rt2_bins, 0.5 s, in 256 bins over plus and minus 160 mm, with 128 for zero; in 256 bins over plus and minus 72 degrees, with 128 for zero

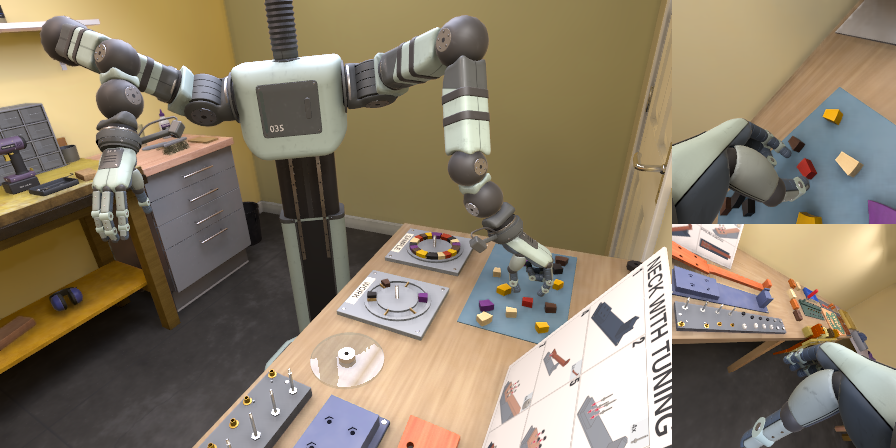R 518 -233 272, 0 0 -100, 100 0 0, 81, tips 13 -10 103, 18 89 104, 3 90 105, -11 90 102. L 474 454 36, 1 -1 -100, -41 -91 0, 17, tips 13 -19 104, 13 -60 105, 5 -37 62, -8 -34 55. Base. Camera 1124 117 526, -90 -3 -43, 1 100 -9

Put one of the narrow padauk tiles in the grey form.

0 128 128 128 128 128 128 0 128 128 128 128 128 128 128 128 128 128 128 128 128 128 114 128 128 127 200 128 128 128 128 128 128 128 128 128 128 128 128 128 128 128
